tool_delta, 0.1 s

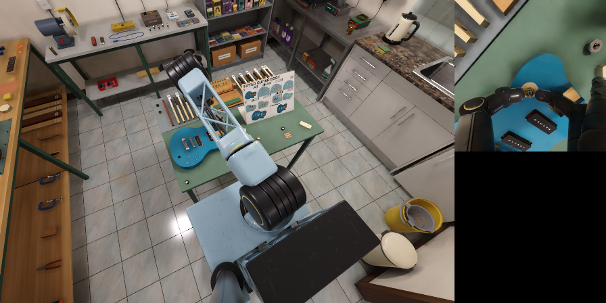R -123 1065 832, 8 100 -3, 93 -9 -36, 17, tips 0 -22 158, 30 118 162, 0 18 160, -30 115 164. Camera 1118, 0 87 49, 100 0 0

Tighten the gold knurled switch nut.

R500500500500505445501t500499500i500505495m500501500r500508493
